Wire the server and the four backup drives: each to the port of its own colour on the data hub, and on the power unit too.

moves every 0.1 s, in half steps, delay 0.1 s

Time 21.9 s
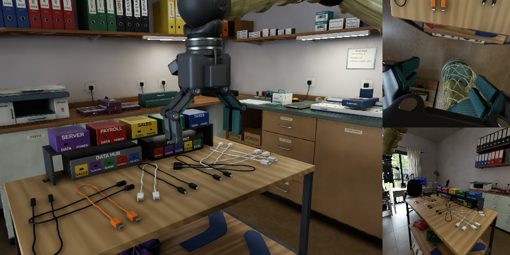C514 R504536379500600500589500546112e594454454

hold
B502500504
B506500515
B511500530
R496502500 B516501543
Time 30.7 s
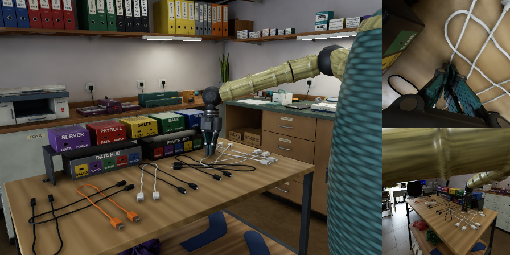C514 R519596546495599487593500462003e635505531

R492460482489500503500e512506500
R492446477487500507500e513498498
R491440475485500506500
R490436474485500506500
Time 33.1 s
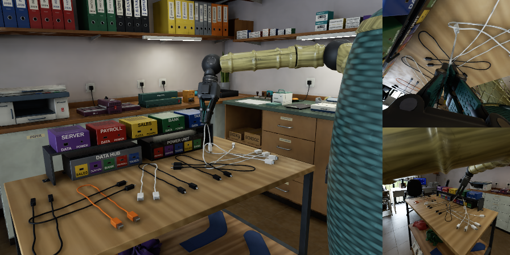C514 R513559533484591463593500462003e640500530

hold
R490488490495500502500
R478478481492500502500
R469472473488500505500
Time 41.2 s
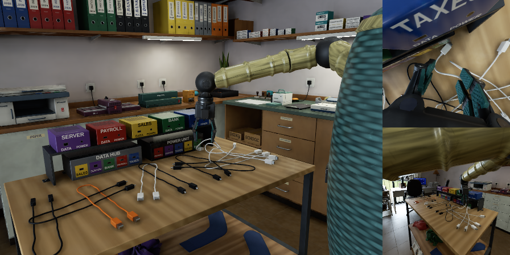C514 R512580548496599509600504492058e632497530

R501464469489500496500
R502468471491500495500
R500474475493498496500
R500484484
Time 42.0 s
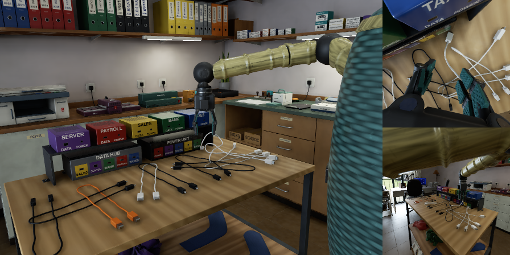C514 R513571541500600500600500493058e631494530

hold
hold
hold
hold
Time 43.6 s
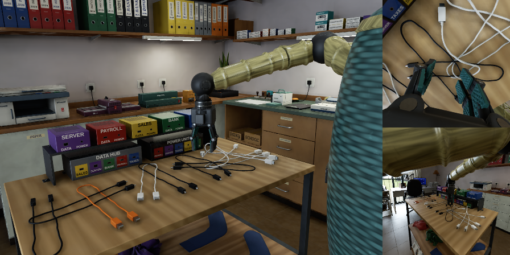C514 R511581515500600500591500458058e626493530

R502460513500534500500
R499442506501504498500
R497438505500492500500
R498448503500492500500
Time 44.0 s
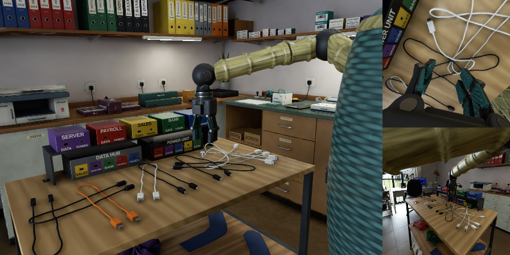C514 R511571518500600500581500441058e629490529

R498470503500494500500
R498490499
hold
hold
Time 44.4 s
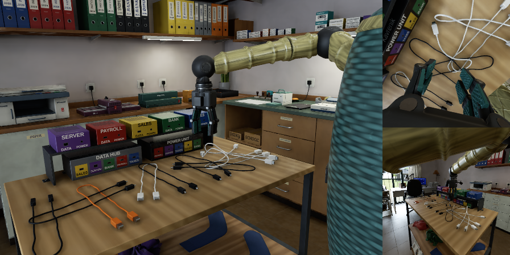C514 R511565518500600500583500444058e629488528

R499510513501492498500
R499524531504480497500
R496538553507468495500
R496548569509458496500
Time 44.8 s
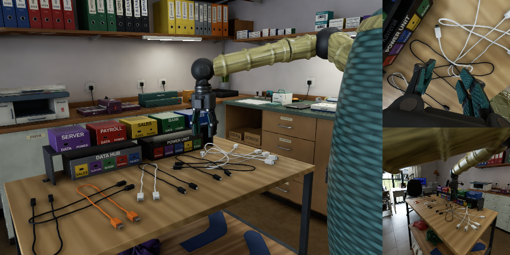C514 R511569523501600502588500453058e629489529

R494550572511454497500
R496548569513454498500
R498536554510464499500
R498526536507476499500
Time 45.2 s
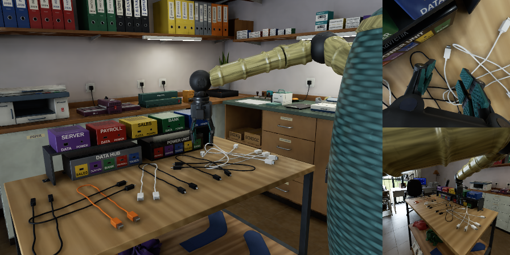C514 R510580539502599510599499485058e626493530

R497512517
hold
R501498498502500501500
hold
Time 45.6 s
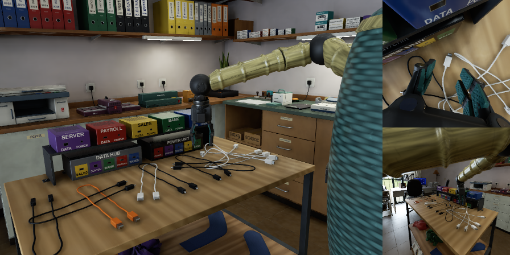C514 R510582542501599512600500492058e625494530

hold
R498498499
hold
hold
hold
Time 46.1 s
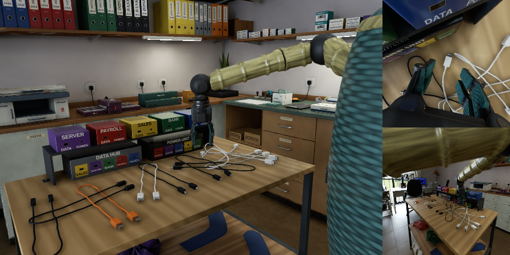C514 R510582542501599513600500492058e625494530

R498520499500500500472
R496542500e488520505
R496546500
R498540499
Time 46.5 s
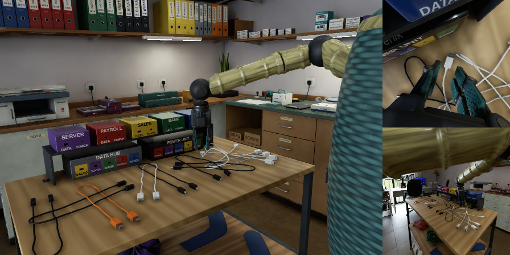C514 R509588542501599513600500492029e624496531

R501532498
R501526498
R501516498
hold
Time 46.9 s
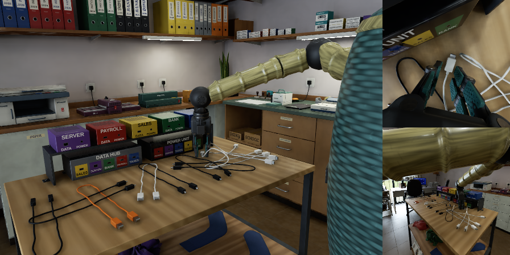C514 R509595542501599513600500492030e622499531

hold
R498498499500500500470
hold
hold
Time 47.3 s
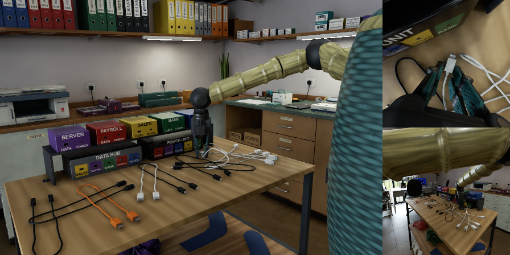C514 R509595542501599513600500492017e622499531

R501500498
hold
hold
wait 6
R501480498500498500500
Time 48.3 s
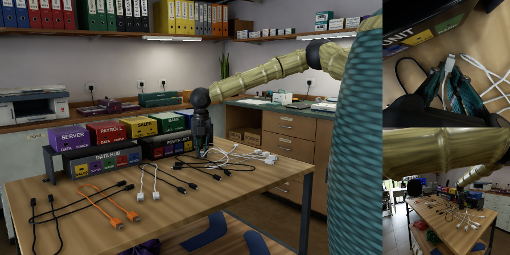C514 R509595542501599513600500492017e622499531

R500454496500496500500
R497430480500488500500
R493418459500474500500
R490418435501458498500
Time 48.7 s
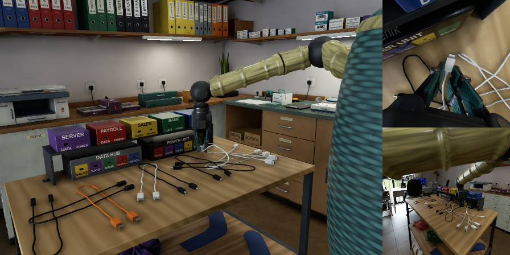C514 R509587541500599513600501497017e625496531

R487422417501446498500
R484428411500442500500e501478494
R478432408500444500500e490478494
R467448404498450499500e469474494
